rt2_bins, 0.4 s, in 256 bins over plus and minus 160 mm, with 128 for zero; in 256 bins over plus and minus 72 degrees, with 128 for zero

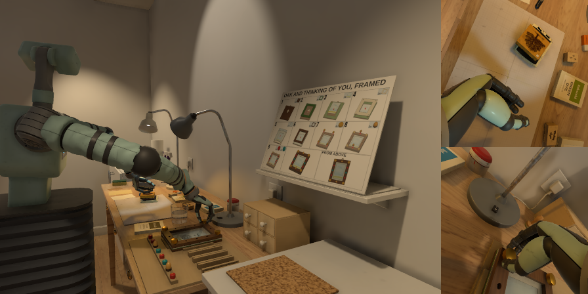R 592 -137 48, 0 0 -100, 97 -23 -1, 15, tips 12 23 104, 18 51 105, 3 49 105. L 447 241 112, 90 -15 -42, 33 -41 85, 13, tips 10 -16 105, 17 -43 105, 3 -42 105. Base. Camera 198 -1168 445, 41 91 -9, 91 -41 -1

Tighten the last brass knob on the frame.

0 128 128 128 128 127 54 253 130 128 128 128 128 128 128 128 128 128 128 128 128 128 128 213 128 128 128 128 128 128 128 128 128 128 128 128
